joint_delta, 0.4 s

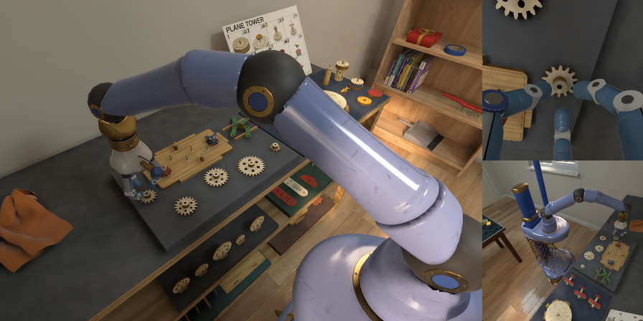R joints -12 53 9 61 -7 66 -44, 638 171 76, 1 1 -100, 43 90 1, 27, tips 0 -22 146, 18 10 146, -19 10 146. Torso joints 490. Base. Camera 162 329 606, 47 -53 -71, -75 -66 0

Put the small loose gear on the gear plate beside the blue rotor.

R502505499502500494498501t500500500i501500500m499500500 B500500500
